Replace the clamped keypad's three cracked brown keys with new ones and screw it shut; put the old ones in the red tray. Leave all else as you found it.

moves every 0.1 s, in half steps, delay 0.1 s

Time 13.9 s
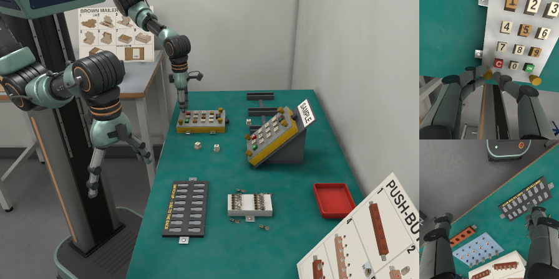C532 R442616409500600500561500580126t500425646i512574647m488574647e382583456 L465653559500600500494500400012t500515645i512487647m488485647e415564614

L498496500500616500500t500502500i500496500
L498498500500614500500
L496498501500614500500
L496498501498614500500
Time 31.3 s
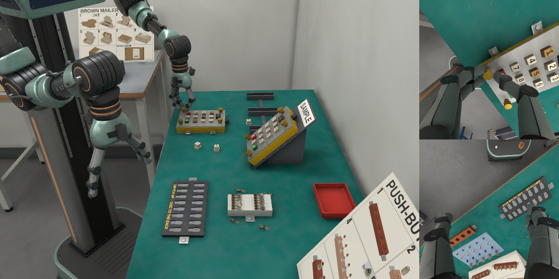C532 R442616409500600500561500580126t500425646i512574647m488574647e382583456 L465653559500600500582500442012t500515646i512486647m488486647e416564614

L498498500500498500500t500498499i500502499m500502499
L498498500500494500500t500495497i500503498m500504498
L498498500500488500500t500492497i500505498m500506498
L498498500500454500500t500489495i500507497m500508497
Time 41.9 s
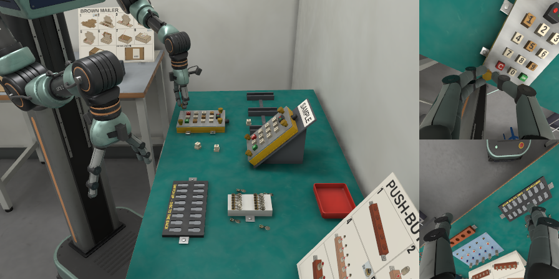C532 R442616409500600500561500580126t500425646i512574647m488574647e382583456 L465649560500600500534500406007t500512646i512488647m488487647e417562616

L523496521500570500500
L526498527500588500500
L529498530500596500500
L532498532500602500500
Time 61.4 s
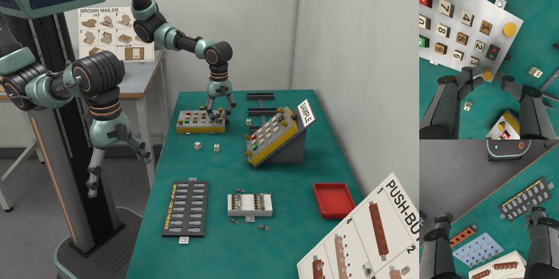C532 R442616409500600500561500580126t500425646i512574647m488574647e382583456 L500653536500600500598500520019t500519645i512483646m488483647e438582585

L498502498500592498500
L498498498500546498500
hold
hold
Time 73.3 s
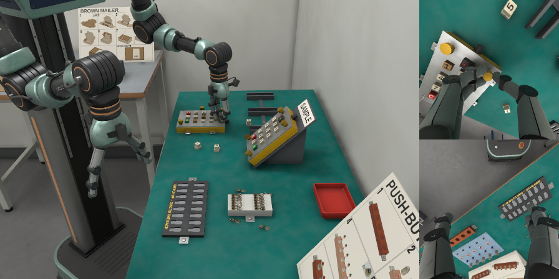C532 R442616409500600500561500580126t500425646i512574647m488574647e382583456 L500653536500600500544500410009t500514645i512488646m488487647e438583584

L496494501500610500500t500503500i500497500m500496500
L496496501500612500500
L496498501500610500500i500497500m500497500
L496498501500612500500
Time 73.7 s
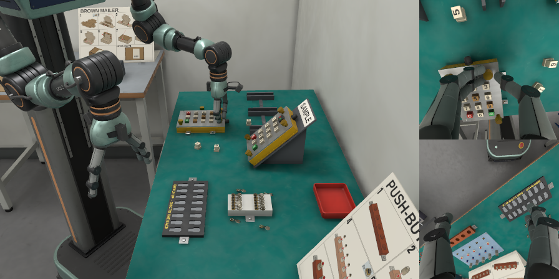C532 R442616409500600500561500580126t500425646i512574647m488574647e382583456 L499653535500600500465500406016t500518646i512485647m488484647e438583584

L496498501500610500500m500499500
L497498503500610500500
L497498503500610500500
L498498502500610500500
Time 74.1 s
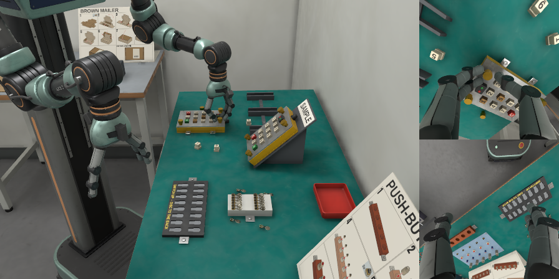C532 R442616409500600500561500580126t500425646i512574647m488574647e382583456 L499653536500600500407500463018t500518646i512483647m488482647e437583585

L498498502500610500500
L498498502500608500500
L498498502500608500500
L498498502500610500500
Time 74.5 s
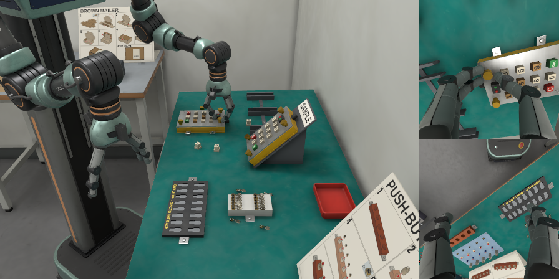C532 R442616409500600500561500580126t500425646i512574647m488574647e382583456 L499653536500600500410500543018t500518646i512483647m488482647e437582585

L498498502500610500500
L500498502500610500500
L500498502500610500500
L500498500500612498500
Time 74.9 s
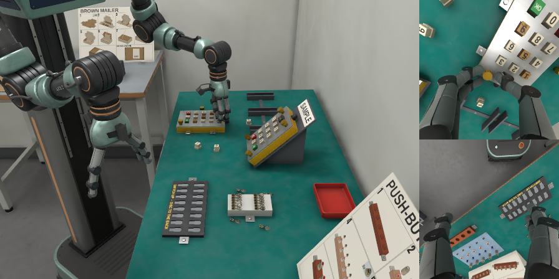C532 R442616409500600500561500580126t500425646i512574647m488574647e382583456 L499653537500600500469500595018t500518646i512483647m488482647e438582586

L500498500500610498500
L500498500500612500500
L500498500502608500500
L500500498502608500500
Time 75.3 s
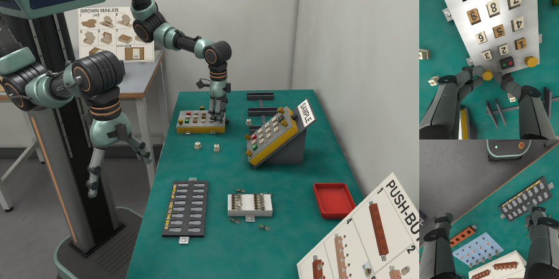C532 R442616409500600500561500580126t500425646i512574647m488574647e382583456 L500653537500600500550500586018t500518646i512483647m488482647e438582586

L500502498500610500500
L500502498500610500500
L500500500500602500500
L498500500500566500500
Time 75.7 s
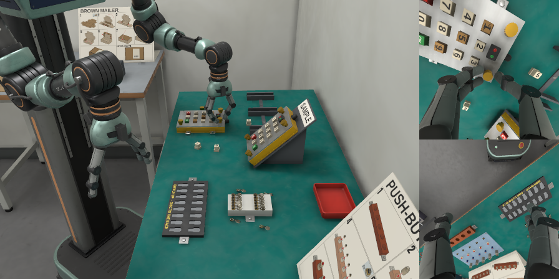C532 R442616409500600500561500580126t500425646i512574647m488574647e382583456 L500653536500600500597500523018t500518646i512483647m488482647e438582585

hold
hold
hold
Lt500495500i500505500m500506500
hold
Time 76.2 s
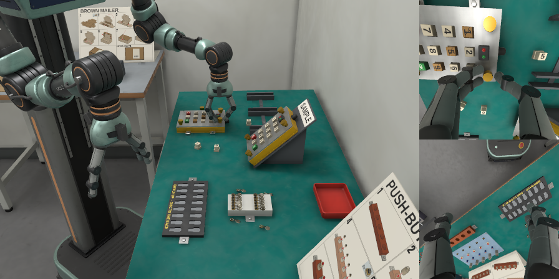C532 R442616409500600500561500580126t500425646i512574647m488574647e382583456 L500654536500600500600500494018t500518646i512483647m488482647e438582585

L498498498500498500500t500495500i500505500
L498498498500496500500i500505500
L498498500500494500500t500500499i500505500m500501499
L498498500500484500500t500496498i500502499m500504498
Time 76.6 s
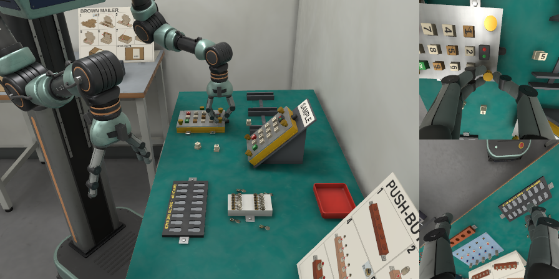C532 R442616409500600500561500580126t500425646i512574647m488574647e382583456 L500654536500600500600500495010t500514646i512487647m488486647e438582585

L498498500500446500500t500493497i500503498m500506498
L498498502500408498500t500492497
L498498502500392498500
L497498503500388500500i500504498m500506498
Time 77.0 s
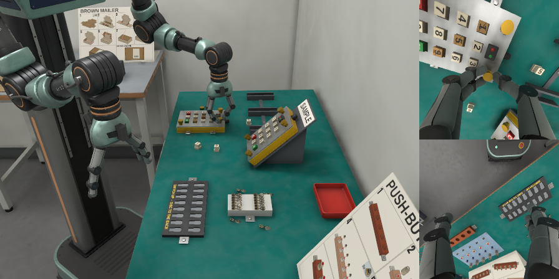C532 R442616409500600500561500580126t500425646i512574647m488574647e382583456 L500654536500600500594500533009t500513645i512488646m488487647e438582585

L496498501500388500500t500492497i500505498m500507497
L496498501500388500500i500506498m500508497
L496496501500388500500
L496496501500388500500m500507498
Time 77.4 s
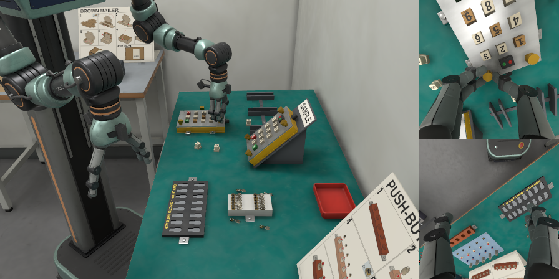C532 R442616409500600500561500580126t500425646i512574647m488574647e382583456 L500654536500600500538500592008t500513645i512489646m488488646e438582585

L496498499500388500500
L496498499500388500500
L496496499500388498500
L496496499500388498500
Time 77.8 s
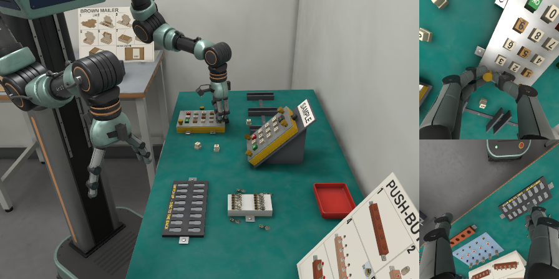C532 R442616409500600500561500580126t500425646i512574647m488574647e382583456 L499654536500600501456499590008t500513645i512489646m488488647e438582585

L498498498498390500500
L498498498498390500500
L498498498500388500500
L498498498500388500500
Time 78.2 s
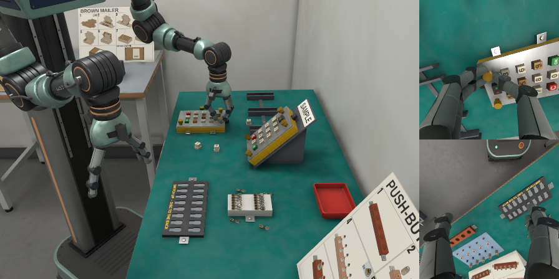C532 R442616409500600500561500580126t500425646i512574647m488574647e382583456 L499654536500600500402500518008t500513645i512489646m488488647e437583585

L500498498500386500500
L500498498500388500500
L500496498500386500500
L500496500500388498500
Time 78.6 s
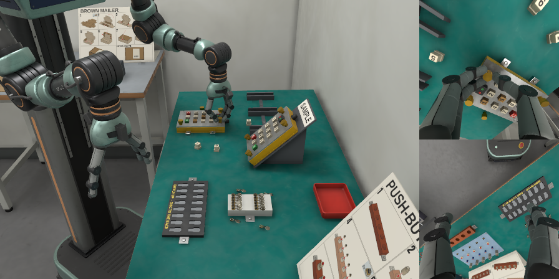C532 R442616409500600500561500580126t500425646i512574647m488574647e382583456 L499654535500600500422500438008t500513645i512489646m488488647e438583584

L500496500500388498500
L500496500500386500500
L500496500500388500500
L500496502500388500500
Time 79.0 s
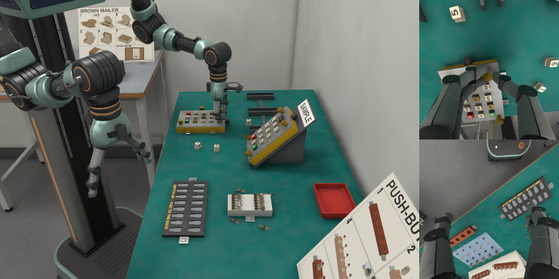C532 R442616409500600500561500580126t500425646i512574647m488574647e382583456 L499653535500600500484500401008t500513645i512489646m488488647e438583584

L500496502500392500500
L500496500500424500500
L498498500500470500500
hold
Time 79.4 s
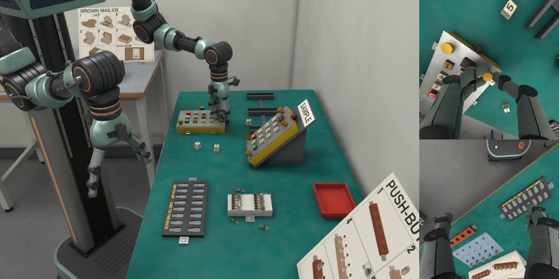C532 R442616409500600500561500580126t500425646i512574647m488574647e382583456 L500653535500600500554500416008t500513645i512489646m488488647e438583584

hold
L498486498500506498500
L499476496500514498500
L500478490500532500500
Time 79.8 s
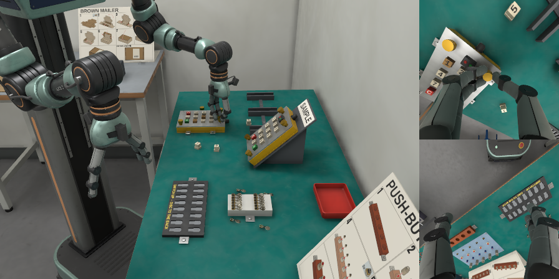C532 R442616409500600500561500580126t500425646i512574647m488574647e382583456 L500652535500600500555500417008t500513645i512489646m488488647e438582585

L500488484500550500500
L503496475500572500500
L504498470500588500500
L505498466500596500500
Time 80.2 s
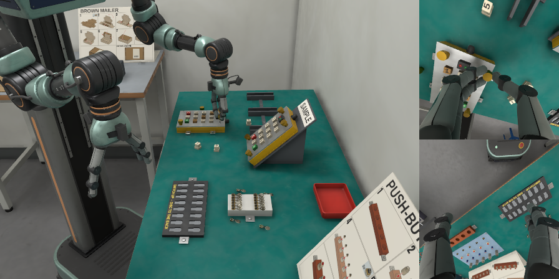C532 R442616409500600500561500580126t500425646i512574647m488574647e382583456 L501649532500600500521500402008t500513645i512489646m488488647e439583582

L505498466502600500500
L503498469502602500500
L503498469500602500500
L504504470498604500500
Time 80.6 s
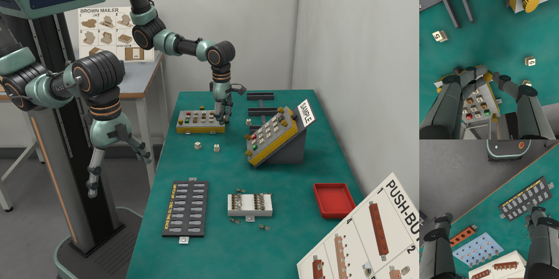C532 R442616409500600500561500580126t500425646i512574647m488574647e382583456 L502649525500600501450501413008t500513645i512489646m488488647e439585573

L501514477500600500500
L501524485500598498500
L499534494500594500500
L498536500500580500500
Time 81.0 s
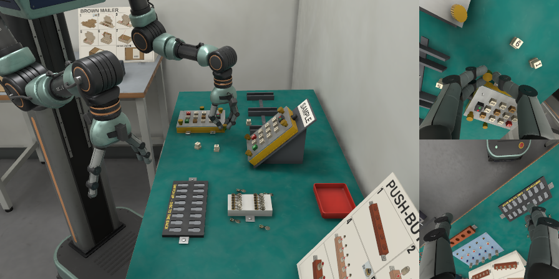C532 R442616409500600500561500580126t500425646i512574647m488574647e382583456 L503653519500600500404500472008t500513645i512489646m488488647e439586567

L498530502500564500500
L498524502500542500500
L498518500500520498500
L498510500500508498500
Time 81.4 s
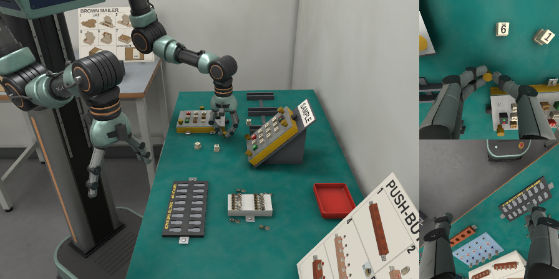C532 R442616409500600500561500580126t500425646i512574647m488574647e382583456 L503660520500600500402500520008t500513645i512489646m488488647e440586565

hold
hold
Lt500494498i500504498m500505498
Lt500498499i500501499m500502499
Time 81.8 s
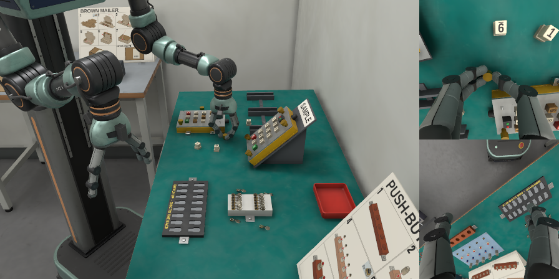C532 R442616409500600500561500580126t500425646i512574647m488574647e382583456 L503661519500600500403500523008t500513645i512489646m488488647e439586565

Lt500501500i500499500m500499500
Lt500502500i500498500m500498500
Lt500503500i500497500m500497500
Lt500504500i500495500m500495500
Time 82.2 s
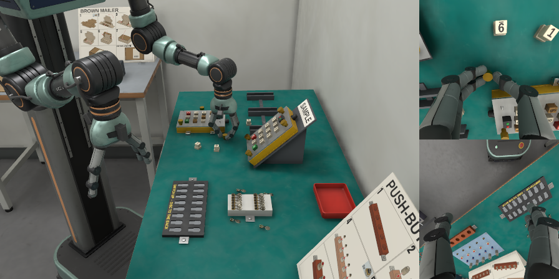C532 R442616409500600500561500580126t500425646i512574647m488574647e382583456 L503661519500600500403500523011t500515645i512487646m488486647e439586565

Lt500505500i500494500m500494500
Lt500503500m500496500
Li500498500m500499500
hold
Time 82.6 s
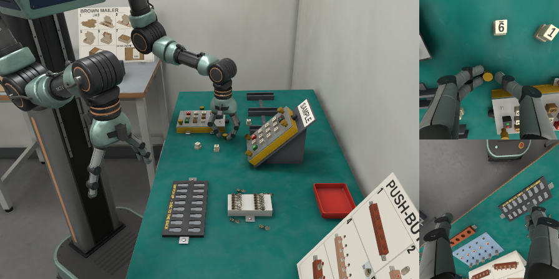C532 R442616409500600500561500580126t500425646i512574647m488574647e382583456 L503662520500600500403500523021t500519645i512482646m488481647e439586565

hold
L498494500
L498490500
L498484500
L498476500
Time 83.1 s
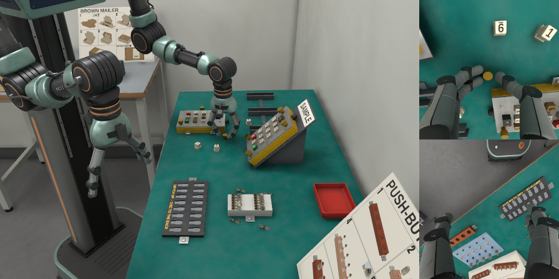C532 R442616409500600500561500580126t500425646i512574647m488574647e382583456 L503660519500600500403500523021t500519645i512481646m488482647e439586565

L498464500500506500500
L496456501500516500500
L491458504500532500500
L481468508500550502500
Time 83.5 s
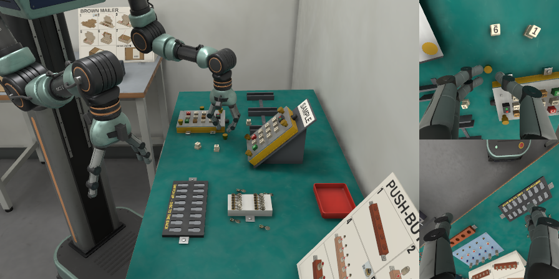C532 R442616409500600500561500580126t500425646i512574647m488574647e382583456 L503652520501600500405501532021t500519645i512481646m488482647e439586567

L468482513500572502500
L461492517500590500500
L455498518500602500500
L453498519500608500500
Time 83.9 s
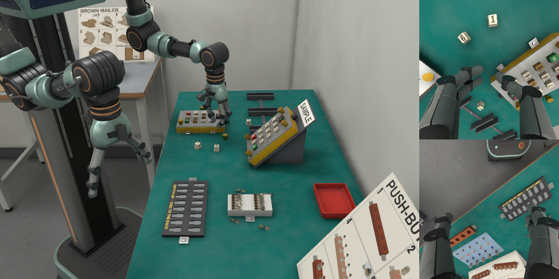C532 R442616409500600500561500580126t500425646i512574647m488574647e382583456 L496649523500600500438500578021t500519645i512481646m488482647e434586571

L451498519500612500500
L453500519500610500500
L453500521500612500500
L453498521502612500500
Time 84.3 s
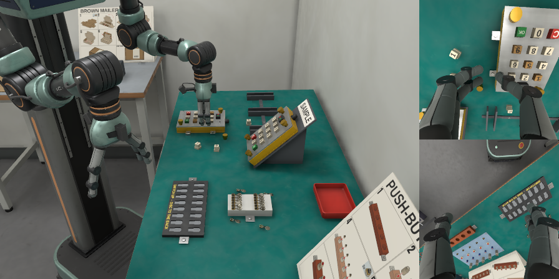C532 R442616409500600500561500580126t500425646i512574647m488574647e382583456 L486649527500600500516500599021t500519645i512481646m488482647e425585576

L453498521502612500500
L453500519500610500500
L451500521500612500500
L453498521500610500500
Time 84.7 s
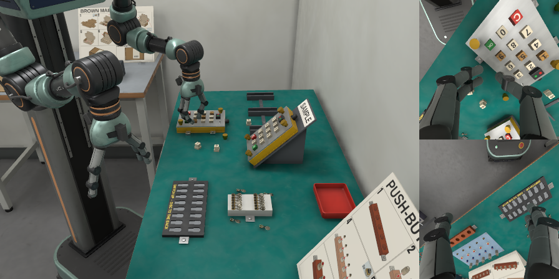C532 R442616409500600500561500580126t500425646i512574647m488574647e382583456 L476649531500600500584500555021t500519645i512481646m488482647e415583581

L455498520500608500500
L459500517500598500500
L464502514502582500500
L475504510502558500500
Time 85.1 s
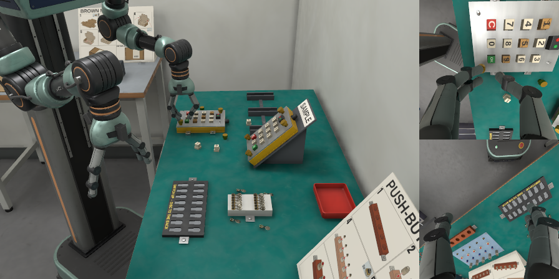C532 R442616409500600500561500580126t500425646i512574647m488574647e382583456 L467649535500600500598500481021t500519645i512481646m488482647e406580584

L485514505500534500500
L493522504500514500500
L497516503500506500500
hold
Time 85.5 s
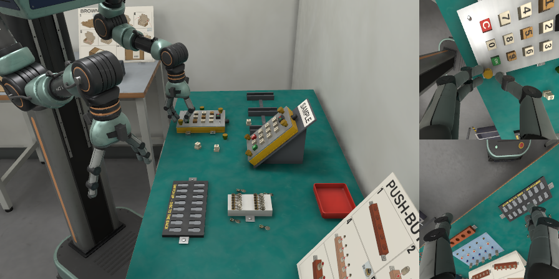C532 R442616409500600500561500580126t500425646i512574647m488574647e382583456 L464653536500600500592500460021t500519645i512481646m488482647e403579584

hold
hold
L498498500500498500500t500495500i500504500m500506500
hold
L498500500500498500500t500495500i500504500
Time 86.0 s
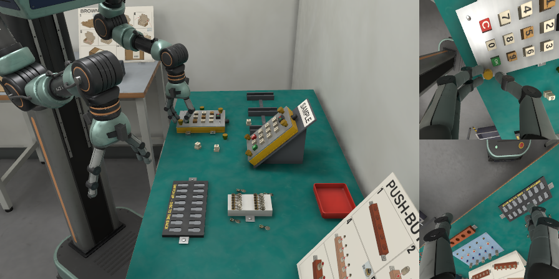C532 R442616409500600500561500580126t500425646i512574647m488574647e382583456 L464653536500600500592500460017t500518645i512483646m488484647e403579584

L498500500500496500500t500495500i500504500m500506499
L498498502500492500500t500498500i500504500m500506499
L498498502500484500500t500501500i500504501m500501500
L498498502500448500500t500497499i500501500m500502499
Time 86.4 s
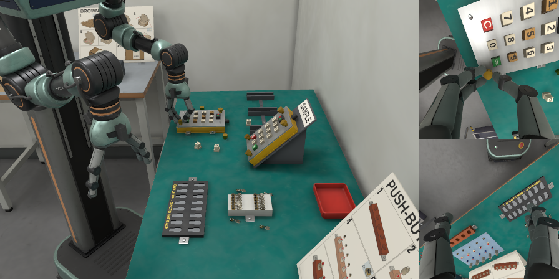C532 R442616409500600500561500580126t500425646i512574647m488574647e382583456 L464653536500600500593500464010t500514646i512487647m488488647e403579584

L498498502500410500500t500493497i500502499m500505498
L498500502500392500500t500488495i500504497m500508496
L497500505500386500500t500488495i500506497m500509496
L497498503500384500500
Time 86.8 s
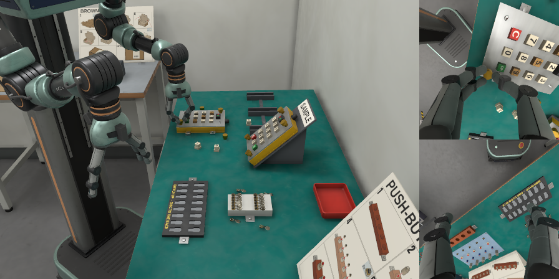C532 R442616409500600500561500580126t500425646i512574647m488574647e382583456 L464653536500600500595500530007t500513645i512488646m488489646e403579585

L495498503500384500500
L494498501500384500500
L494500501500384500500
L494500501500384500500
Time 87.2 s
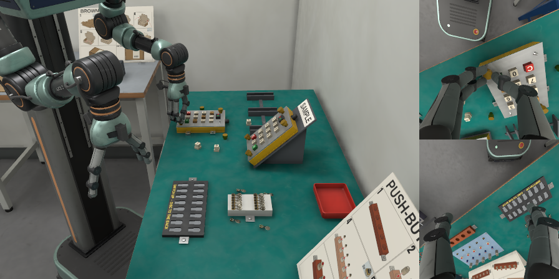C532 R442616409500600500561500580126t500425646i512574647m488574647e382583456 L464653537500600500538500592007t500513645i512489646m488489646e403579585

L494498499500384500500
L496498499500384500500
L496500499498382498500
L496500499500382498500
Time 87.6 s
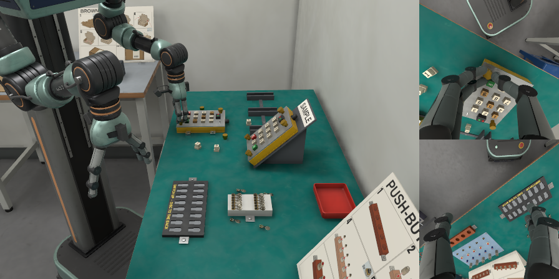C532 R442616409500600500561500580126t500425646i512574647m488574647e382583456 L463653537500600500453499588007t500512645i512489646m488489646e402579585

L495498497500386500500
L497500497500382500500
L497500497498382500500
L500498498498384500500
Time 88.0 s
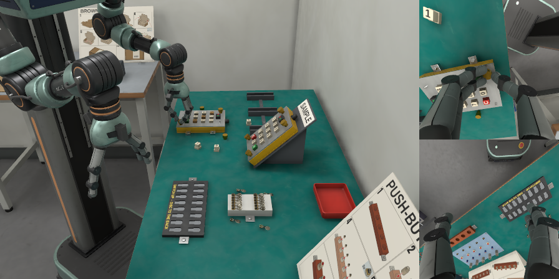C532 R442616409500600500561500580126t500425646i512574647m488574647e382583456 L463653536500600501402500522007t500512645i512488646m488488646e402578584

L500498498500382500500
L500500498500384500500
L500500498500384498500
L502500500500382498500
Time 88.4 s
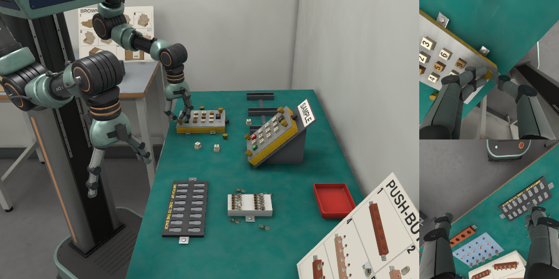C532 R442616409500600500561500580126t500425646i512574647m488574647e382583456 L463653536500600500420500440007t500512645i512488646m488488646e402579584

L502500500500382500500
L502500500500384500500
L500500502500386500500
L500498502500390500500
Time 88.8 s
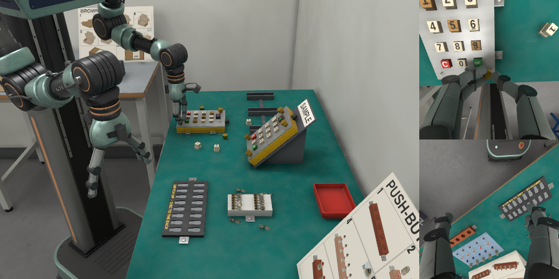C532 R442616409500600500561500580126t500425646i512574647m488574647e382583456 L463653535500600500496500400006t500512645i512488646m488488646e402579584

L500500502500392500500
L500500502500424500500
L498500502500468500500
Lt500492497
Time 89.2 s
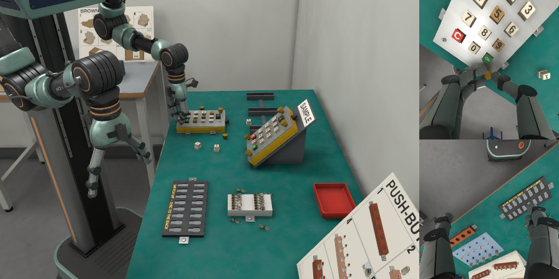C532 R442616409500600500561500580126t500425646i512574647m488574647e382583456 L464653535500600500557500418006t500512645i512488646m488488646e403579584

Lt500494498i500503499m500507498
Li500504499
Lt500497499i500502499m500503499
L498500500500502500500t500500499i500499500m500499500
L498500500500534500500t500501500i500498500m500498500
L498498500500580500500t500503500i500497500m500497500
L496496501500604500500t500503500i500497500m500496500
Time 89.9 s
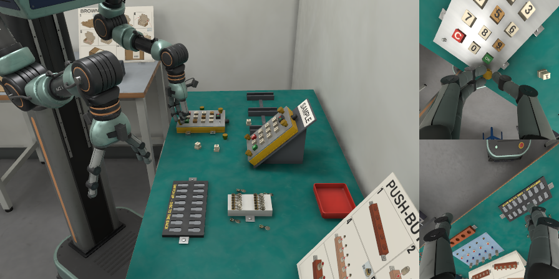C532 R442616409500600500561500580126t500425646i512574647m488574647e382583456 L464653535500600500549500413009t500514645i512487646m488487647e403579584

L496496501500612500500
L496496501500614500500t500502500m500497500
L496498501500614500500t500502500i500499500
L496498501500614500500i500499500
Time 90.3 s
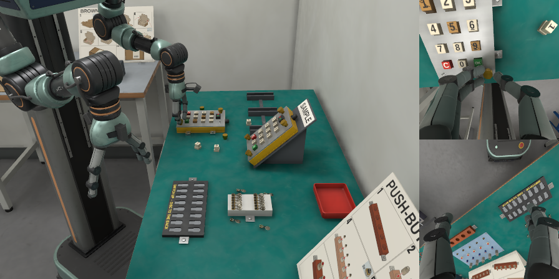C532 R442616409500600500561500580126t500425646i512574647m488574647e382583456 L463652535500600500472500404015t500517645i512484646m488484647e402579584

L496498501500610500500i500499501
L497498503500612500500
L498500502500614500500
L498498502498614500500i500499500
